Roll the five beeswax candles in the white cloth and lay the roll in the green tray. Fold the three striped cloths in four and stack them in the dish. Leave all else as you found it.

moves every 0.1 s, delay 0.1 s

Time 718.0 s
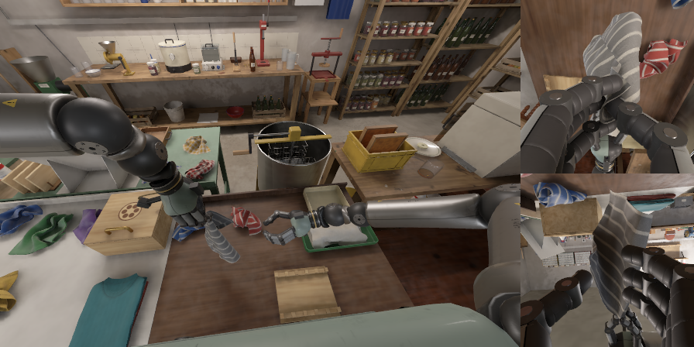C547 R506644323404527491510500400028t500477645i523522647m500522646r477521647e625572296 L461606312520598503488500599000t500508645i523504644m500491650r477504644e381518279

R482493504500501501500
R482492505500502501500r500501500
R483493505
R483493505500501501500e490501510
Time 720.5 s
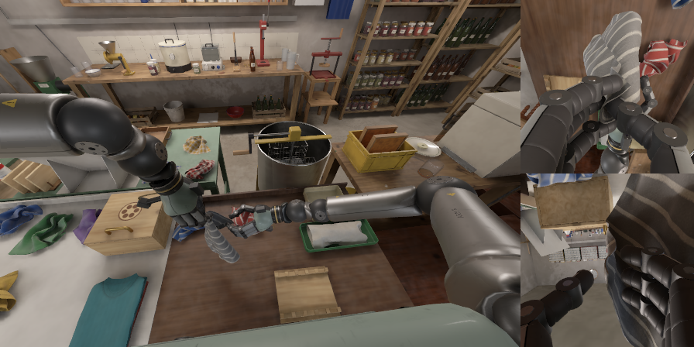C547 R476641327403524495505499400024t500479645i523520647m500520646r477520646e607581309 L461606312520598503488500599000t500508645i523504644m500491650r477504644e381518279

Rt500504500i500495500m500495500r500496500
Rt500504500i500495500m500496500r500496500
Rt500504500i500495500m500495500r500496500
Rt500504500i500495500m500495500r500496500
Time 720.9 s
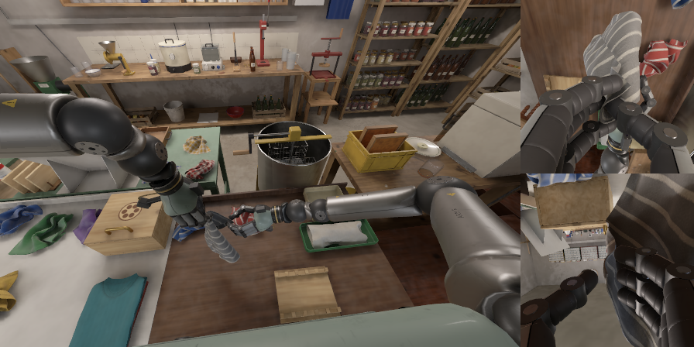C547 R476641327403524495505500400015t500483645i523514647m500515646r477515646e607581309 L461606312520598503488500599000t500508645i523504644m500491650r477504644e381518279

Rt500504500i500495500m500495500r500495500
Rt500504500i500495500m500495500
Rt500504500i500495500m500495500r500495500
Rt500504500i500495500m500495500r500495500
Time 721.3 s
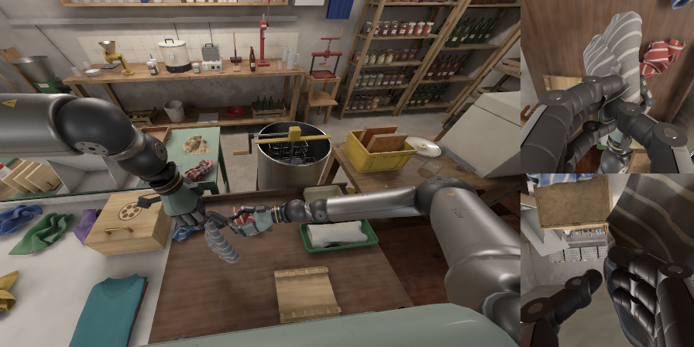C547 R476641327403524495505500400005t500487645i523509647m500510647r477511646e607581309 L461606312520598503488500599000t500508645i523504644m500491650r477504644e381518279

Rt500504500i500495500m500495500r500495500
Rt500504500i500495500m500495500r500495500
Rt500505500i500495500m500494500r500495500
Rm500493499r500495500
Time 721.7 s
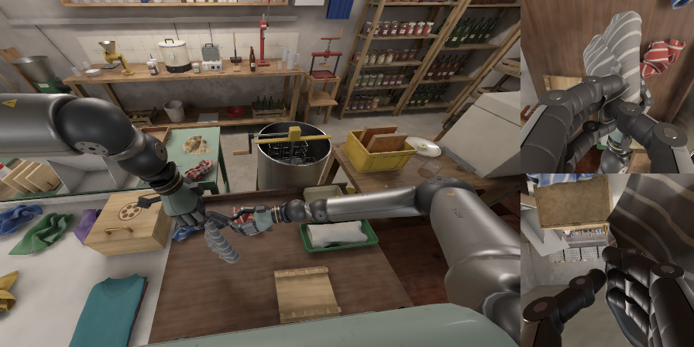C547 R476641327403524495505500400000t500489645i523503647m500507647r477505647e607581309 L461606312520598503488500599000t500508645i523504644m500491650r477504644e381518279

Rt500506500r500495500
Rt500505498i500498499m500495498r500499499
Rt500510495i500496498m500492496r500497498
Rt500514493i500494497m500489495r500495497
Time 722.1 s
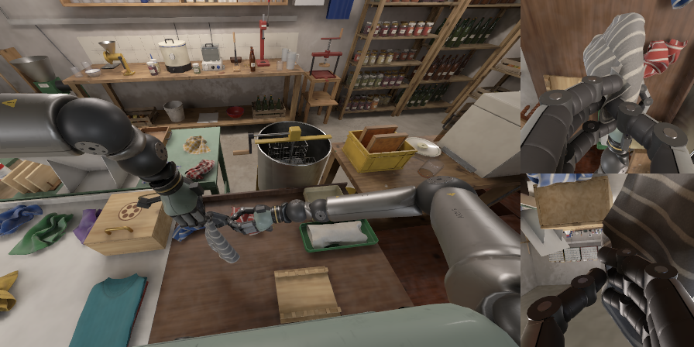C547 R476641327403524495505500400000t500490646i523500647m500507649r477501646e607581309 L461606312520598503488500599000t500508645i523504644m500491650r477504644e381518279

Rm500488495
Rt500513494
hold
hold
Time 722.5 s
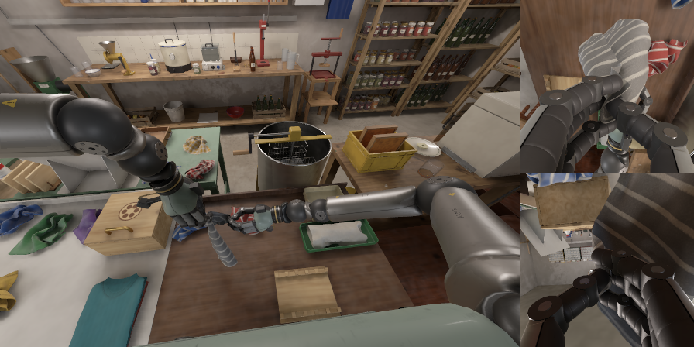C547 R476641327403524495505500400000t500493645i523495644m500508649r477497644e607581309 L461606312520598503488500599000t500508645i523504644m500491650r477504644e381518279

Rr500499500
hold
hold
hold
